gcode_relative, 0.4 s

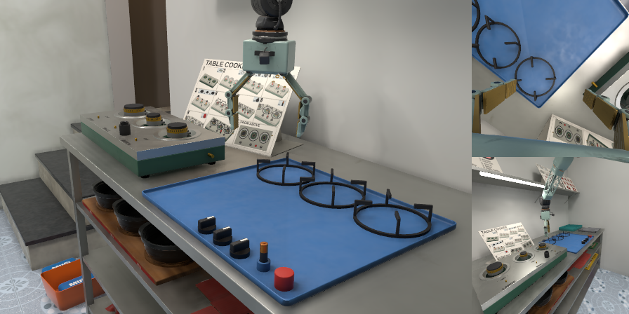R 925 -281 122, -1 1 -100, -57 82 2, 171. Base. Camera 191 -1209 427, 54 79 -30, 83 -56 0

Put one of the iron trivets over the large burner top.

G91 G1 X25.7 Y-41.1 Z-40.0 A-0.1 B0.0 C9.3 S171.4
